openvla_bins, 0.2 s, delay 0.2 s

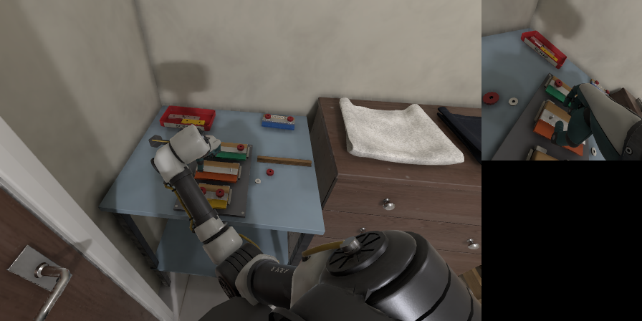R -120 2 750, -2 63 77, 13 -77 63, 20, tips 17 22 106, 17 71 108, 6 43 74, -10 40 66, -21 39 60. Base. Head -39 44. Camera 611, 2 -70 -71

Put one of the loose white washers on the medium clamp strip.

102 131 136 121 126 128 46 128 129 128 127 127 128 128 128 128 128 129 127 128 128 128 128 128 128 128 128
